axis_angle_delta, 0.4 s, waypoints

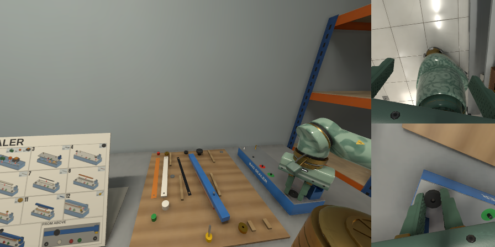R 177 -527 71, 1 0 -100, 100 -9 1, 22. L 330 350 63, -7 -1 -100, 49 -87 -3, 110. Base. Head -46 20. Camera 222 -67 423, 65 -67 -35, -72 -70 0

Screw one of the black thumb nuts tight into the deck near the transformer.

right position: 0.0 0.0 0.1; rotation: 0.01 0.00 -1.00 51.7; gripper: 0.0
left position: 0.0 0.0 0.0
base: 0.0 0.0 0.0
